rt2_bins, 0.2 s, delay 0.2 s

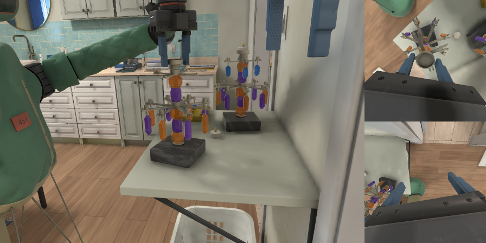R 732 -448 325, 0 0 -100, 0 -100 0, 110. L 598 -99 275, 0 0 -100, 91 42 0, 52. Base. Camera 552 -799 345, 8 94 -32, 99 -9 -4

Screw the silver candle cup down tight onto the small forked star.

0 128 128 128 128 128 128 0 128 128 128 127 127 214 134 128 128 128
